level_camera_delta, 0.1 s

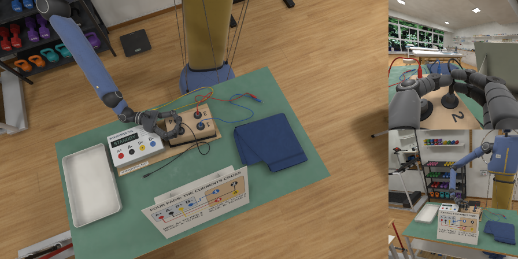R -95 892 289, 97 1 -25, -25 -6 -97, 0, tips 0 -13 160, 15 4 158, -15 11 160. Base. Camera 1047, -3 95 30, 100 3 0

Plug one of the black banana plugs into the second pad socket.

R500504499500500500500t500518488i500491494m500484492 B500500500
